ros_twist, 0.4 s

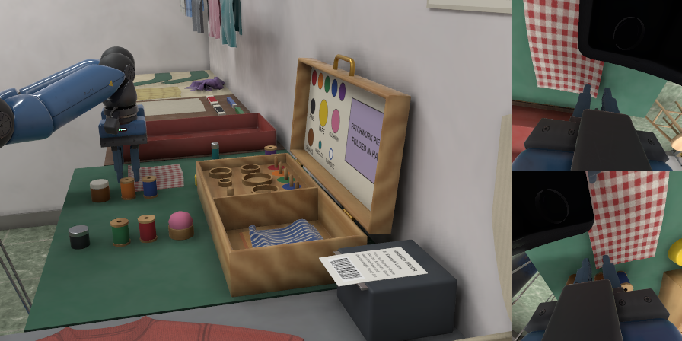R 393 151 791, 1 0 -100, 100 0 1, 24. L 391 278 792, 1 0 -100, -100 0 -1, 24. Base. Camera 453 -1056 1177, 17 94 -31, 98 -19 -3

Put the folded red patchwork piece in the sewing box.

right_twist: {linear: {x: -0.001, y: 0.001, z: -0.039}, angular: {x: 0.00, y: 0.00, z: 0.00}}
right_gripper: {position: 0.024}
left_twist: {linear: {x: -0.001, y: -0.001, z: -0.040}, angular: {x: 0.00, y: 0.01, z: 0.00}}
left_gripper: {position: 0.024}
cmd_vel: {linear: {x: 0.000, y: 0.000}, angular: {z: 0.000}}
